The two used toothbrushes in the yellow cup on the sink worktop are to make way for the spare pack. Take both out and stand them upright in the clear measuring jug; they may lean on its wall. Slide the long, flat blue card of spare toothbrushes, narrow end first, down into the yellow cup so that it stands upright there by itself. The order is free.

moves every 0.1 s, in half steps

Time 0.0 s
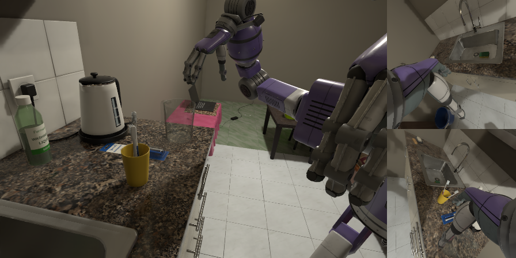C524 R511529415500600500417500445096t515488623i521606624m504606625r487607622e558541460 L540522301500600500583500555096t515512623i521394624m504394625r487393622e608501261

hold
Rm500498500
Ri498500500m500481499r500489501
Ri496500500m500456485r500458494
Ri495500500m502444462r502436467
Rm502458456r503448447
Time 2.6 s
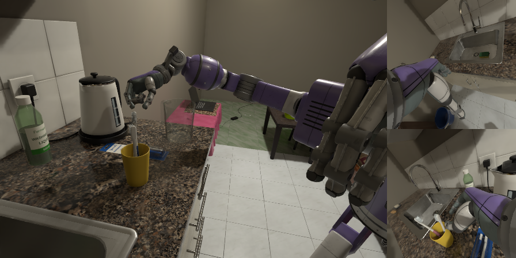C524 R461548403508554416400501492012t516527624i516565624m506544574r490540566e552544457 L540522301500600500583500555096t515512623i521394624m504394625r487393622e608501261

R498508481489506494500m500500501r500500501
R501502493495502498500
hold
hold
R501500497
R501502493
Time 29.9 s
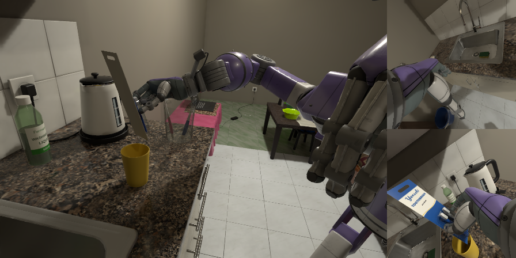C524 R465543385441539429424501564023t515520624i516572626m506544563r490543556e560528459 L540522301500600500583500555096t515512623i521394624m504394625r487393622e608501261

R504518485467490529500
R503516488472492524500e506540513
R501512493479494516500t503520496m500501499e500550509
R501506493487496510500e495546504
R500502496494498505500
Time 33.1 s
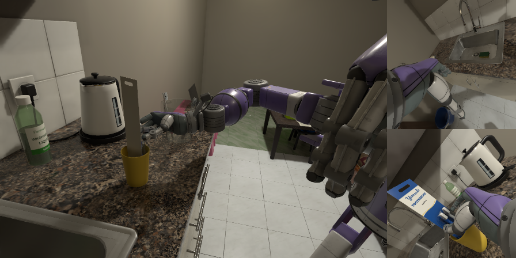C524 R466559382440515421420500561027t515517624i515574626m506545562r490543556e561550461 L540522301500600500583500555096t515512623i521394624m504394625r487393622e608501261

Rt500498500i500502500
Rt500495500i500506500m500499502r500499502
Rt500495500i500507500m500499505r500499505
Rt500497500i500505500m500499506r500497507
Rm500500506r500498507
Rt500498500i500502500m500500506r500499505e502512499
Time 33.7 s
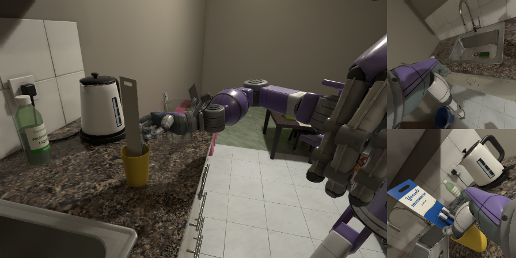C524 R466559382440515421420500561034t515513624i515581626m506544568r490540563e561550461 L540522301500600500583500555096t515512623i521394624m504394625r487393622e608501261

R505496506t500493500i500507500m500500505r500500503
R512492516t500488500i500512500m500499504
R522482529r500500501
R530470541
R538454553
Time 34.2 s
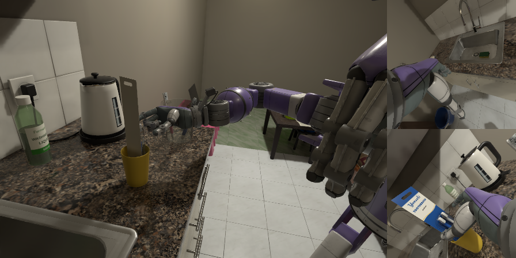C524 R470556387440515421420500561052t515501624i515593626m506543574r490540566e568553465 L540522301500600500583500555096t515512623i521394624m504394625r487393622e608501261

R543444559
R544440557
R540440552
R528456538
R517472523
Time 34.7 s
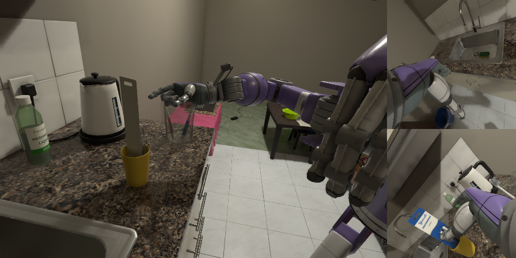C524 R481541401440515421420500561052t515500624i515593626m506543574r490540566e587548469 L540522301500600500583500555096t515512623i521394624m504394625r487393622e608501261

R508486512
hold
hold
hold
hold
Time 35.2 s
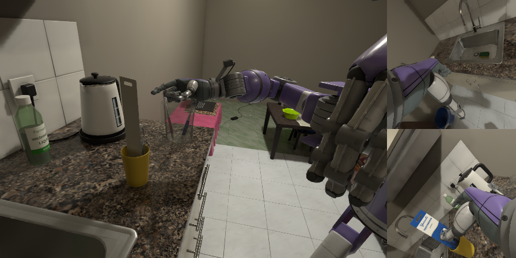C524 R482539403440515421420500561052t515500624i515593626m506543574r490540566e589547469 L540522301500600500583500555096t515512623i521394624m504394625r487393622e608501261

hold
hold
hold
hold
hold
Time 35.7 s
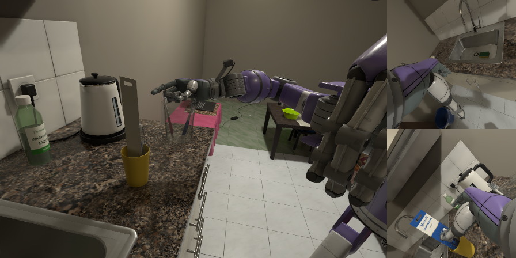C524 R482539403440515421420500561052t515500624i515593626m506543574r490540566e589547469 L540522301500600500583500555096t515512623i521394624m504394625r487393622e608501261

done
